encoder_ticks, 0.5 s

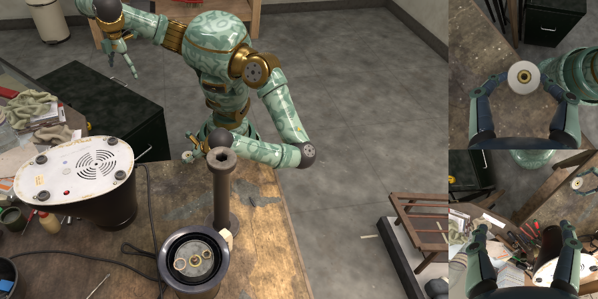R joints 137 40 -88 106 124 -105 -19, 352 -104 268, 0 0 -100, 0 100 0, 83, tips 0 -50 96, 0 49 97. L joints 33 52 -24 132 86 -78 57, 333 93 33, 4 -67 -74, -100 -7 0, 35, tips 0 24 96, 0 -22 96. Torso joints 186. Camera 819 583 776, -56 -41 -72, -60 80 1
3609,2504,1050,3259,3460,848,1837,83,0,-50,96,0,49,97,2418,2640,1773,3545,3031,1158,2700,35,0,24,96,0,-22,96,186

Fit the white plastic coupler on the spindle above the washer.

3609,2504,1050,3259,3460,848,1837,83,0,-49,96,0,49,97,2598,2643,1819,3558,3118,1074,2895,20,0,13,94,0,-6,92,186
